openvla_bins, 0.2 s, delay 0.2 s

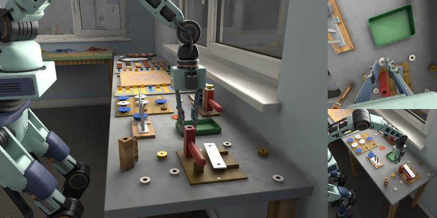R 75 50 843, 3 95 32, 99 -8 14, 23. Base. Camera 384, -1 -95 -33

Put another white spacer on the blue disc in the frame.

107 100 144 128 128 128 34 128 128 128
